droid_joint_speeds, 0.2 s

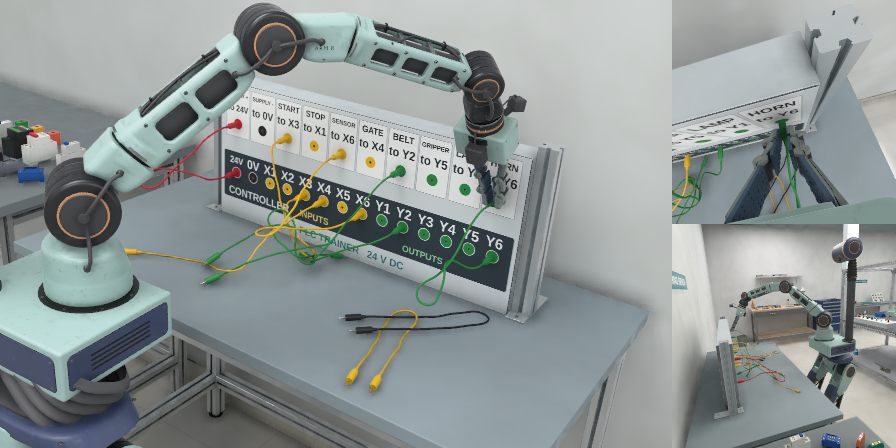R joints 41 44 -1 62 23 53 -49, 629 -416 253, 49 -2 -87, -6 -100 -1, 11. Torso joints 348. Base. Camera -715 -863 796, 79 46 -41, 52 -85 6

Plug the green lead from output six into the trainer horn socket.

[0.00, 0.00, -0.02, 0.00, -0.02, 0.03, 0.01, 1.00, 0.000, 0.000, 0.000, 0.00]
